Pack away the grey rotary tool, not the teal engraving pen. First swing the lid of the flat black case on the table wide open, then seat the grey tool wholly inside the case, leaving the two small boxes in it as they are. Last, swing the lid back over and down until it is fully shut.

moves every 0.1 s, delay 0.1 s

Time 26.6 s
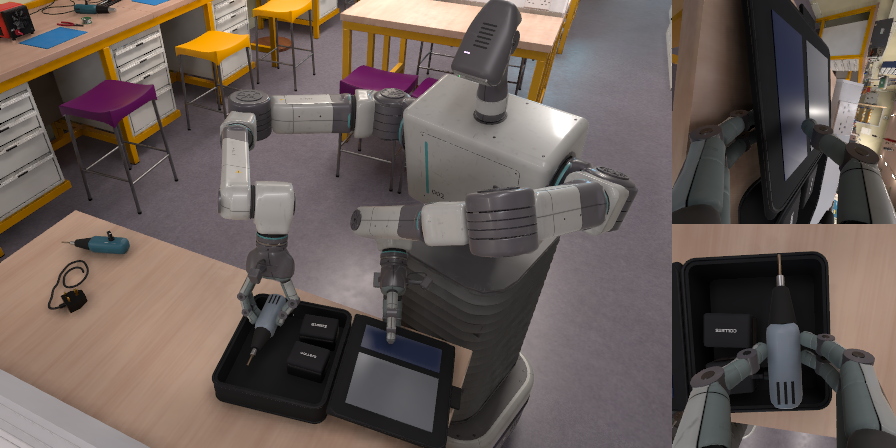C539 R469697420491594467403500526032t500475645i512524647m488524646e453644531 L531715422493558419488418443038t500528646i512473647m488472647e566623403

hold
R501504500
R501511500
R502520500501501500500
R501525500
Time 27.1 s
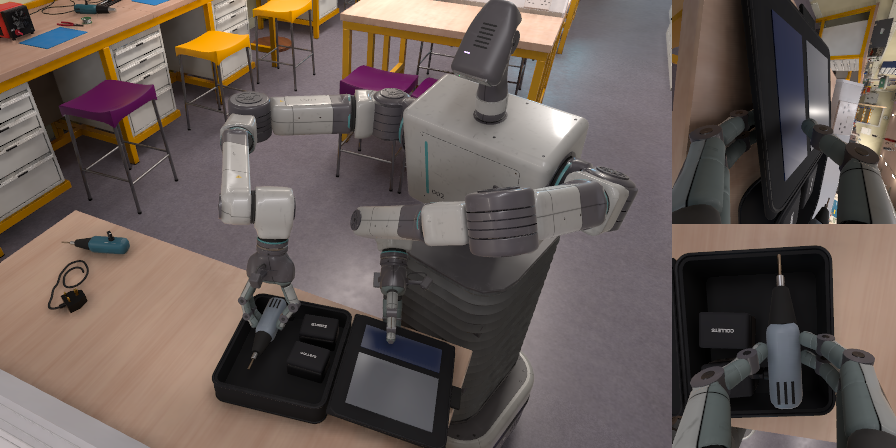C539 R469701420491594467403500526032t500475645i512524647m488524646e453645531 L531715422493558419488418443038t500528646i512473647m488473647e566623403

R502525501500500500500
R501518501
R502513501
R502510500t500516495i500487496m500487496
R502505500t500506499i500495499m500496499
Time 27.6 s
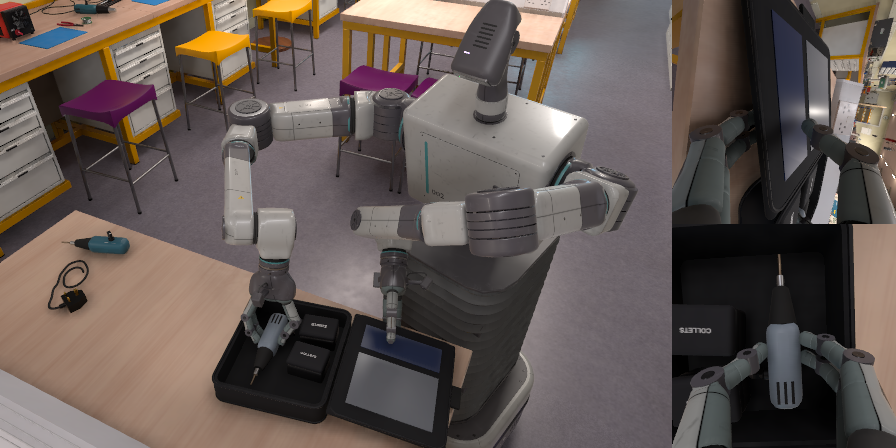C539 R469713420491594467403500526032t500475645i512524647m488524646e453650531 L531715422493558419488418443038t500528646i512473647m488473647e566623403

R501500500t500499500i500501500m500501500
Rt500499500m500501500 Lm500496500
Rt500499500i500502500m500502500
Rt500498500i500502500m500502500
Rt500496500i500504500m500504500
hold
Rt500498500i500503500
